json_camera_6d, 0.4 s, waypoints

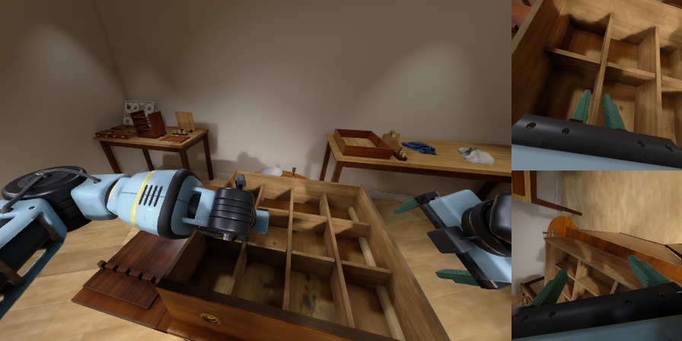R 326 134 333, 12 45 88, 27 84 -47, 110. L -14 152 484, 13 39 91, 98 10 -18, 24. Base. Head 13 30. Camera 1353, 0 -87 -50
{"right": {"position": [0.326, 0.134, 0.333], "rotation": [0.955, -0.296, 0.019, 0.270, 0.842, -0.467], "gripper": 0.110}, "left": {"position": [-0.014, 0.152, 0.484], "rotation": [0.166, -0.916, 0.364, 0.977, 0.105, -0.184], "gripper": 0.024}, "base": [0.000, 0.000, 0.000], "head": [0.219, 0.520]}

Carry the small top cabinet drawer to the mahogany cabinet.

{"right": {"position": [0.301, 0.137, 0.326], "rotation": [0.959, -0.279, 0.045, 0.261, 0.812, -0.522], "gripper": 0.110}, "left": {"position": [-0.018, 0.082, 0.430], "rotation": [0.159, -0.915, 0.371, 0.979, 0.098, -0.177], "gripper": 0.033}, "base": [0.000, 0.000, 0.000], "head": [0.218, 0.520]}
